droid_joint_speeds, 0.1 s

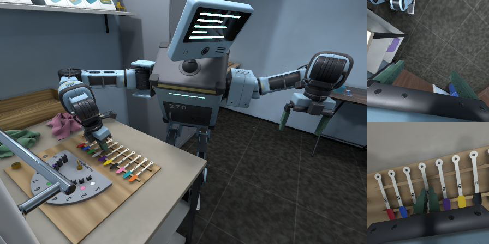R joints 131 64 -96 115 102 -91 72, 437 -305 31, -20 8 -98, 38 93 0, 7. L joints 35 111 23 112 118 -101 29, 392 436 231, 0 0 -100, 0 100 0, 110. Torso joints 262. Base. Camera 1006 107 548, -86 -12 -50, -17 98 7

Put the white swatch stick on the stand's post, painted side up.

[0.15, -0.06, 0.15, -0.08, 0.18, -0.25, -0.09, 1.00, 0.00, 0.00, 0.00, 0.00, 0.00, 0.00, 0.00, 0.00, 0.000, 0.000, 0.000, 0.00]
